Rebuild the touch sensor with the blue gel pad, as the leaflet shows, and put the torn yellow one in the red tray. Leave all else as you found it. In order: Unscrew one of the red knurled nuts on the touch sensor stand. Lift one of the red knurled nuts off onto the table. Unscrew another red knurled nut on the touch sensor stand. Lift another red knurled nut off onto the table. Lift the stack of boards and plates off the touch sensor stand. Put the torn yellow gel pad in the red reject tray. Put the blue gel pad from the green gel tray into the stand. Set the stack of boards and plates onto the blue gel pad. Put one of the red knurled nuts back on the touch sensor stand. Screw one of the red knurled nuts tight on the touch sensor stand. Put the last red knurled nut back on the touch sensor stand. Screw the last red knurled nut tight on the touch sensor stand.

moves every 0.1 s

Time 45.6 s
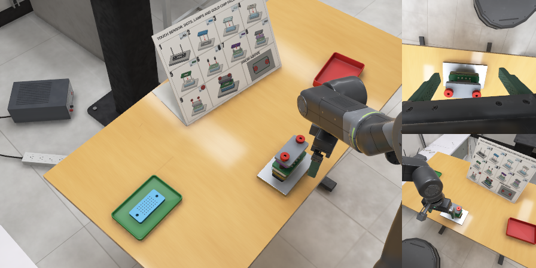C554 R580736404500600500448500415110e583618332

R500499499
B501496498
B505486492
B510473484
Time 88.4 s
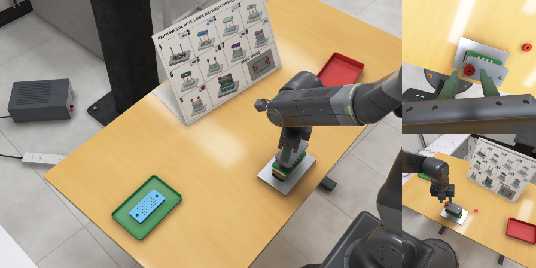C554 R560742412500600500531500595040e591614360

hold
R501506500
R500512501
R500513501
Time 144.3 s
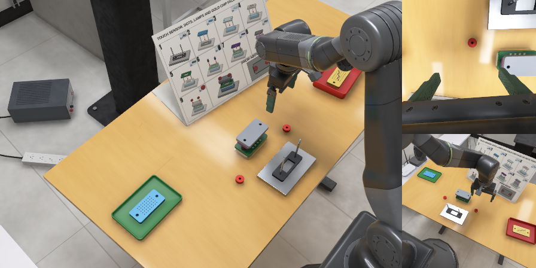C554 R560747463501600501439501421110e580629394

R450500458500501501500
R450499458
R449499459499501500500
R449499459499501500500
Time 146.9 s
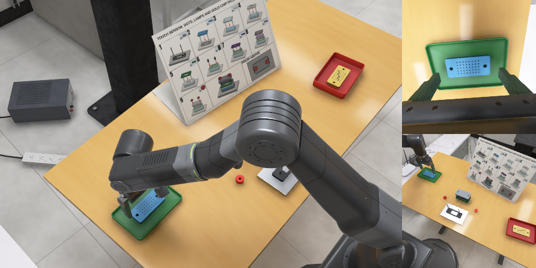C554 R466762390500600501434500425110e532646358

hold
hold
hold
R502509500
R502519500
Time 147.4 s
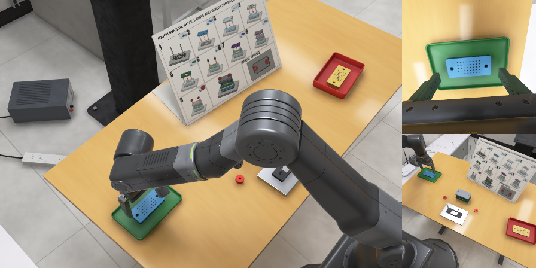C554 R466763390500600501434500425110e531646359

R502522500
R501517500
R501509500
R501502500
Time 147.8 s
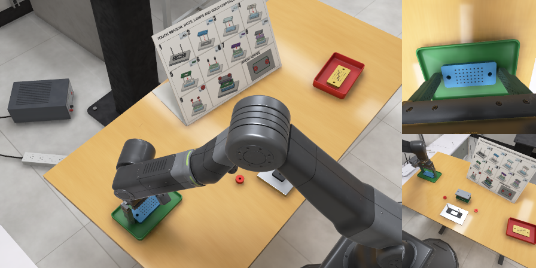C554 R466772390500600500434500425110e528650359

hold
hold
R501499500500500500485
hold
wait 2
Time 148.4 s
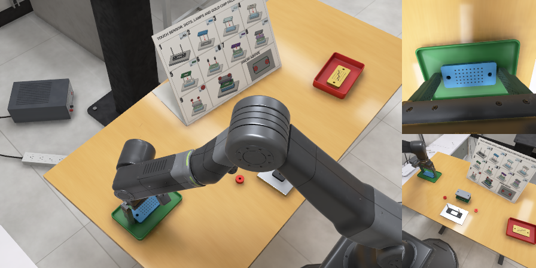C554 R466772390500600501434500425099e528650359

hold
hold
R501497500
R501489500500500500496
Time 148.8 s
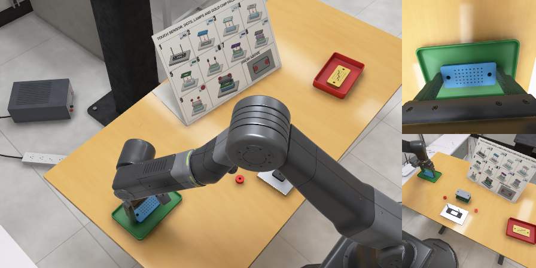C554 R466771390500600500434501425098e528650359

R502479500
R505464501
R509452503
R519447506
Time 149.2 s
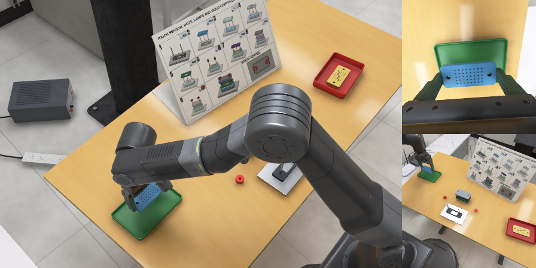C554 R469754391500600501434500425098e535642358

R531451509
R543461513
R552473516
R557486517
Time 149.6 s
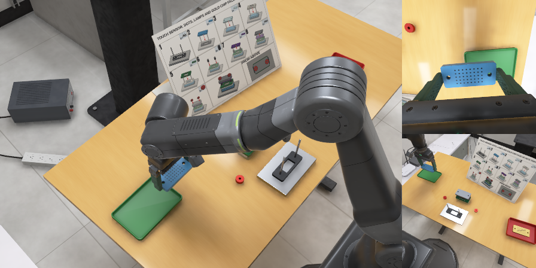C554 R489739397500600500434500425098e553628359

R559494518
R559498519
R559499518
R560500518
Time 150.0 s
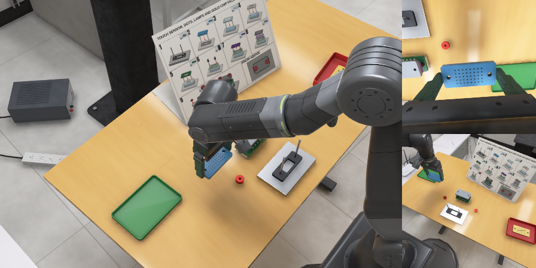C554 R512738404500600500434500425098e568620360

R560499518
R559499518
R559500518
R559500518
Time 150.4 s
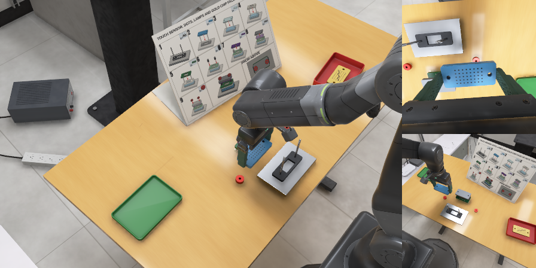C554 R541739412500600500434500425098e582616361

R558500518
R555502517
R549505515
R531511510
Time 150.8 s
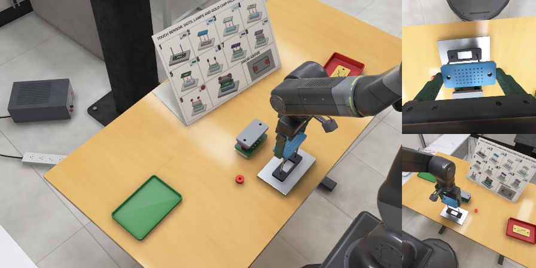C554 R564740419499600500434500425098e592614362

R514515505
R503511502
R500503500500500500500
hold
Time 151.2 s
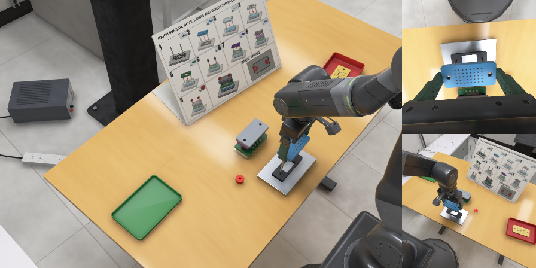C554 R566744420500600500434500425098e590615365

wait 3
R500500499
hold
R500500499
hold
hold
R500501500
R500503500
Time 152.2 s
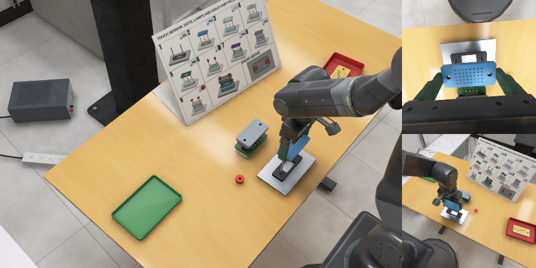C554 R566744420500600500434500425098e590615365

R500504500
R500505500
R500505499
R500505499
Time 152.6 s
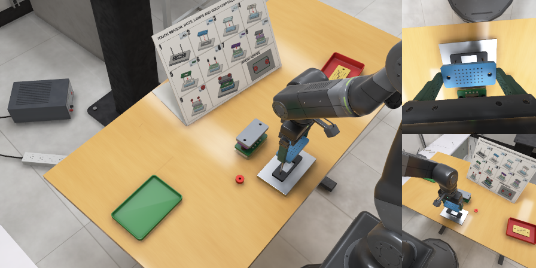C554 R565747420500600500434500425098e589615367

R500505499
R500504500
R500503500
hold
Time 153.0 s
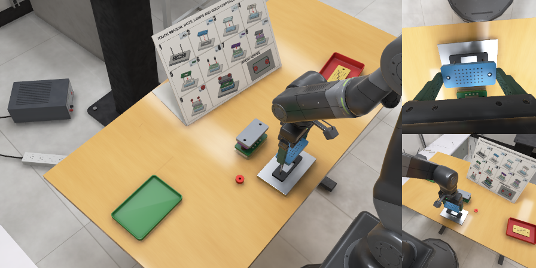C554 R565749420500600500434500425098e587616368

hold
hold
R500507499
R500515499
R500523500
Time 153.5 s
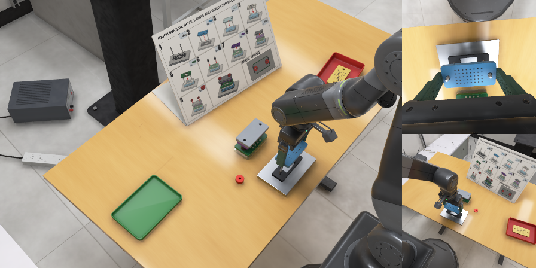C554 R565752420500600500434500425098e585617371

R501528499
R501528499
R500524499
R500518499
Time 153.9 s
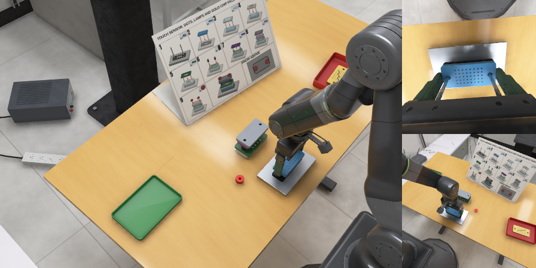C554 R565763420500600500434500425098e577623380

R500512499
hold
hold
R501500499
hold
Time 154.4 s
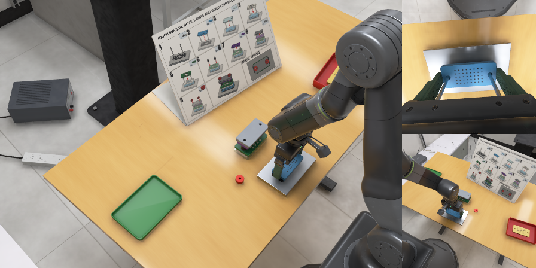C554 R565768420500600501434500425098e575625383

R500500499499500500512
hold
hold
hold
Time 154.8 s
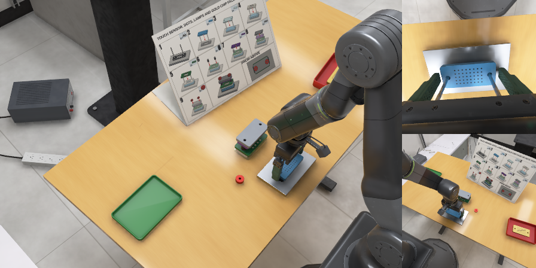C554 R565768420500600500434500425110e575625383

R501498500
R501490500
R500480500
R500469499
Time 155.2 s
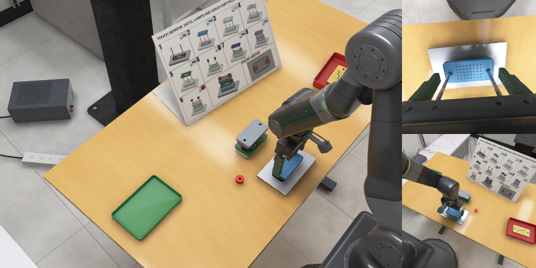C554 R565762420500600500434500425110e578622380

R500461499
R500458500
R498459502
R484468514
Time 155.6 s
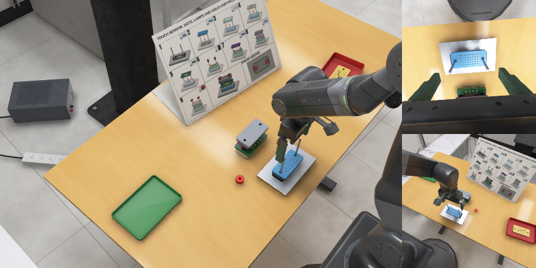C554 R564744421500600500434500425110e589615367

R468480527
R458493536
R457503537
R464517530
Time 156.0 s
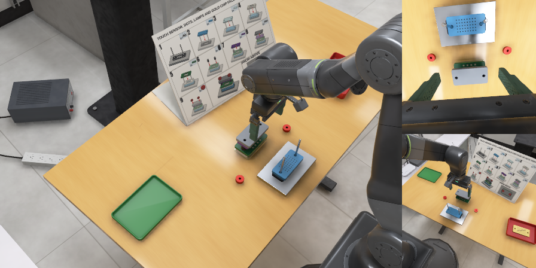C554 R547742437500600499434500425110e580620375

R474529522
R486529512
R496521504
R500510500
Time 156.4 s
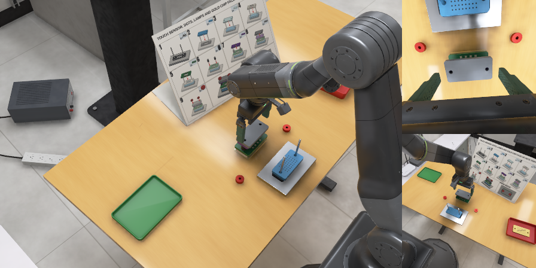C554 R541753441500600499434500425110e571627384

hold
hold
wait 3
R501499498
hold
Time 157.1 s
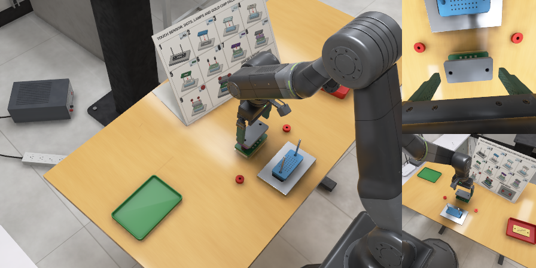C554 R541753441500600500434500425110e571627385

hold
hold
R500507500
R500516500
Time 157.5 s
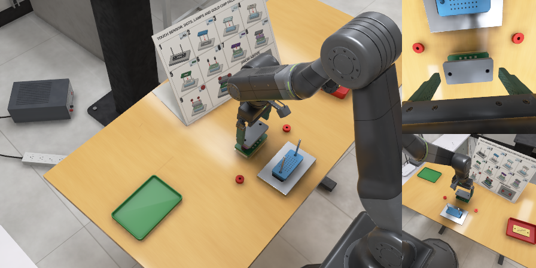C554 R541754441500600500434500425110e570628385

R501524500
R501528500
R500528499
R500526499
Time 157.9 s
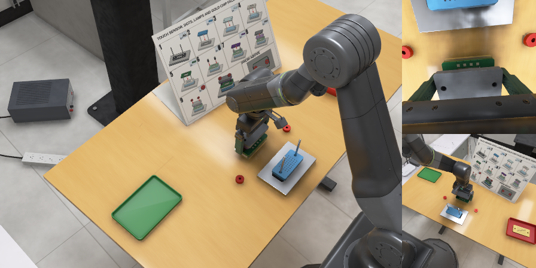C554 R541768441500600499434500425110e565634391

R501521499
R501514499
R500506499
hold
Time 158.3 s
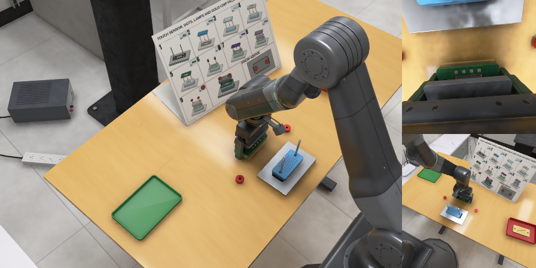C554 R541773441500600499434500425110e562637395

hold
R501499500501500500482
hold
hold
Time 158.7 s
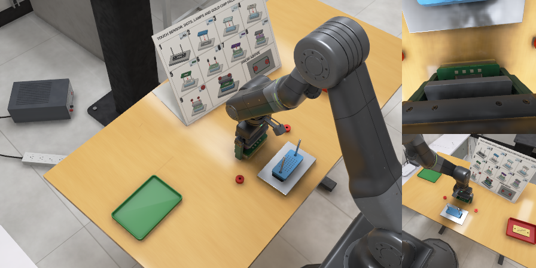C554 R541773441500600500434500425099e562637394

hold
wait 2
R500499499500500500491
R500494499
R500486499
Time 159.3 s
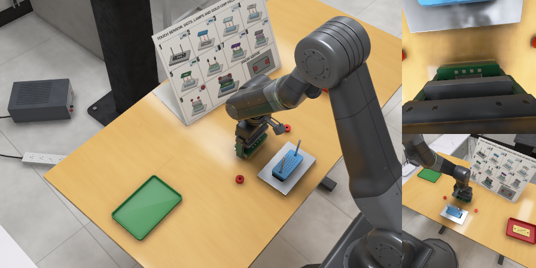C554 R541772441500600500434500425098e562637394

R501474499
R501464499
R501457499
R502454498
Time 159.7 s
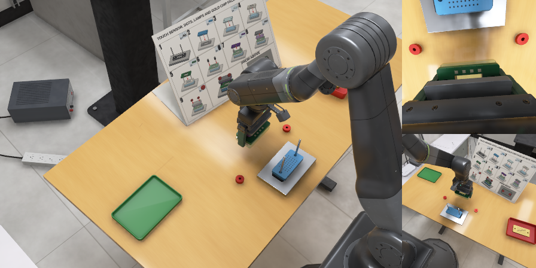C554 R541758441500600500434500425098e569629387

R507455494
R514459488
R524470479
R531481473
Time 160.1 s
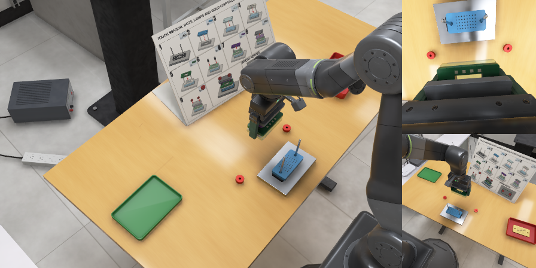C554 R548741436500600500434500425098e580620375

R534490470
R535497470
R531504473
R525509478
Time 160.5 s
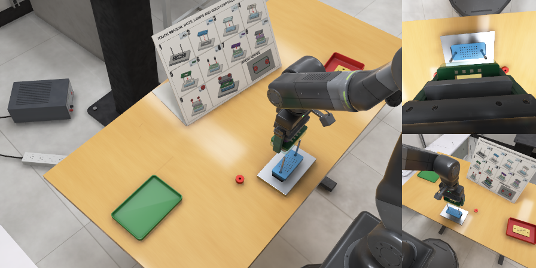C554 R563740422500600500434500425098e590615365

R514511487
R505511495
R501507499
hold
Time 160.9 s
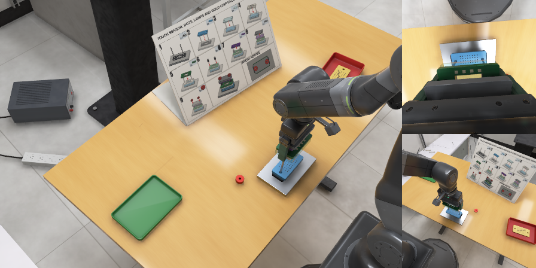C554 R566745420500600500434500425098e590615365

hold
hold
R500501500
R500503500
R501505499
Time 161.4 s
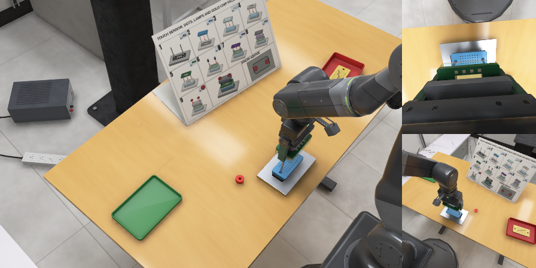C554 R566745420500600500434500425098e589615366

R501505499
R500505500
R500504500
R500504499
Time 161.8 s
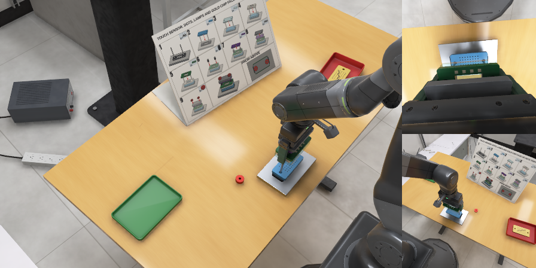C554 R566748420500600500434500425098e588616368

R500504499
R500505500
R500505500
R501505499
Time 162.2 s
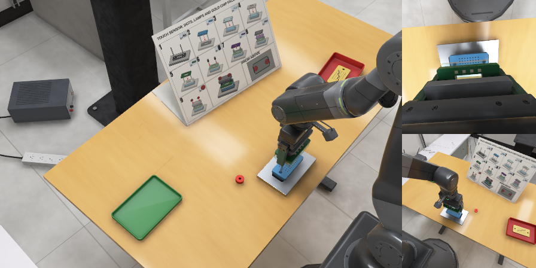C554 R566751420500600500434500425098e586617370

R501504499
R500504499
R500505499
R500505499
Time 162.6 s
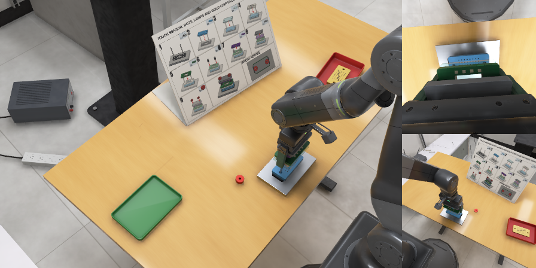C554 R566753420500600500434500425098e585618371

R501504500
R501504500
R500505499
R500505499
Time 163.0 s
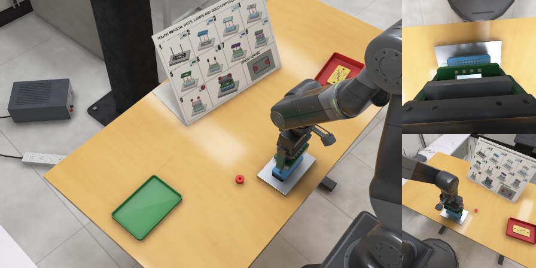C554 R566756420500600500434500425098e583619373

R500504499
R501504499
R501505499
R500505500
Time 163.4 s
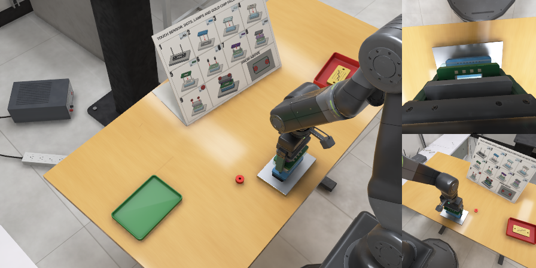C554 R566758420500600500434500425098e581620375

R500504500
R500504500
R501505499
R500505499
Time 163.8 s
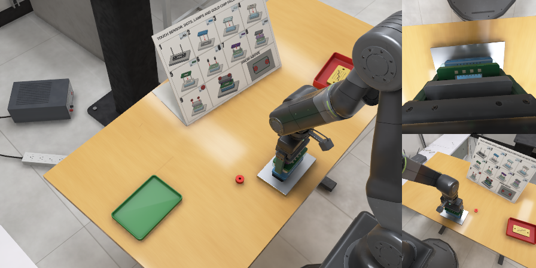C554 R566761420500600500434500425098e580621377

R500504499
R500504499
R501504499
R501505500
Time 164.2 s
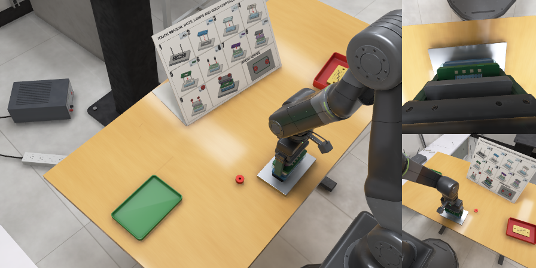C554 R566763420500600500434500425098e578622379

R500505500
R500504499
R500503499
hold
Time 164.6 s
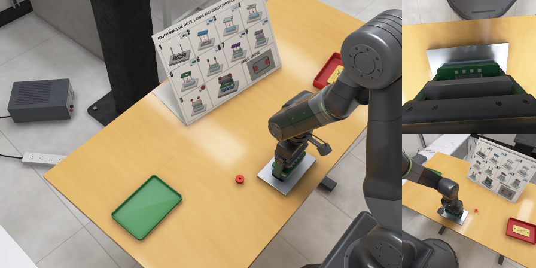C554 R566765420500600500434500425098e577623381

hold
R500499499
hold
hold
hold
R501500499500500500512
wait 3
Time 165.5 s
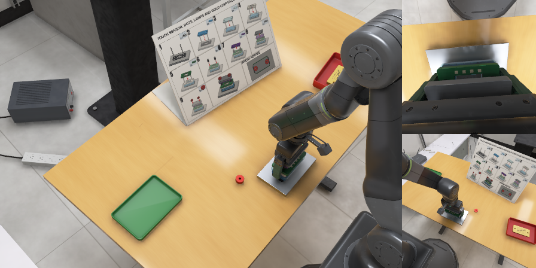C554 R566765420500600500434500425110e577623381

R500499500
hold
R500496499
R500489499
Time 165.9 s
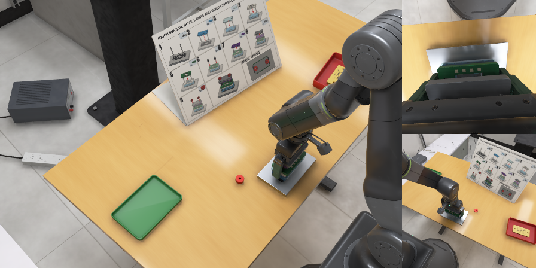C554 R566764420500600500434500425110e577623380

R501479499
R501468500
R501461500
R501458501
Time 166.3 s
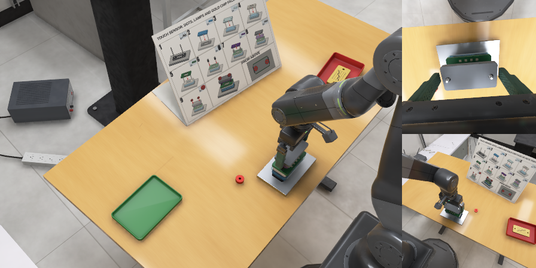C554 R566749420500600500434500425110e585617371

R502463510
R504476532
R506490550
R506503555
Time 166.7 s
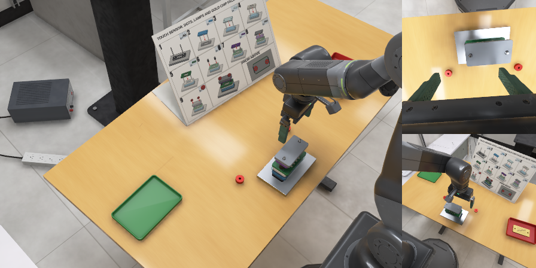C554 R568741436500600500434500425110e590616371

R506514551
R506525543
R504533533
R502539521
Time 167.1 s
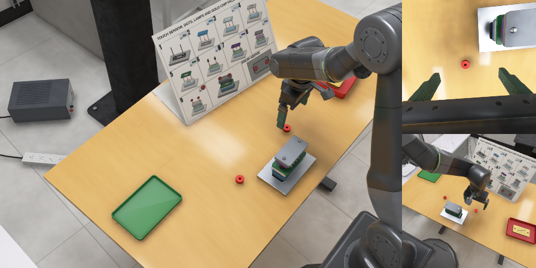C554 R570753453500600500434500425110e585625390

R501538511
R501529504
R501518501
hold
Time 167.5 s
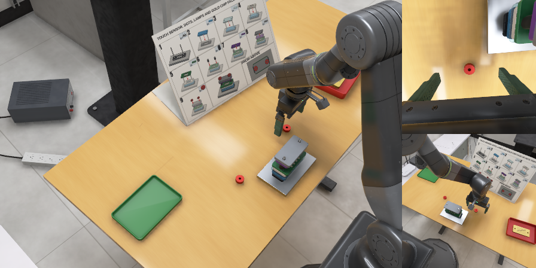C554 R571764456500600500434500425110e581632400

R500501498
hold
hold
R500508500500500501460
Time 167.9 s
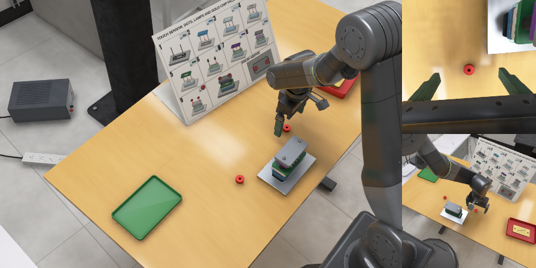C554 R570765456500600500434500425110e580632400

R499517500500500501460
R499520500500501500460
R500516499
R500509498500500500460
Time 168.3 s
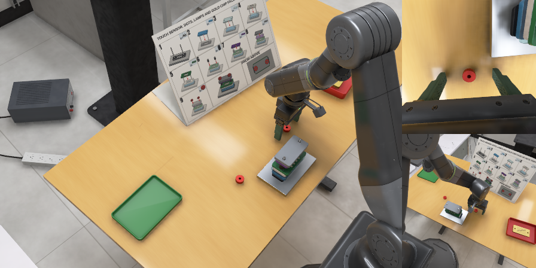C554 R570773456500600500433500425075e578637405

R500502498500500500460
R500499499500500500470
hold
hold
hold
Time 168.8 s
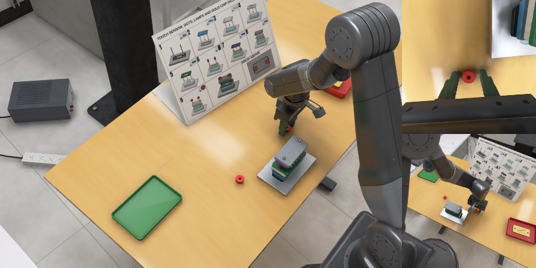C554 R570773456500600500434500425040e578637405

R501499499501500500481
hold
hold
R500500499500500500495
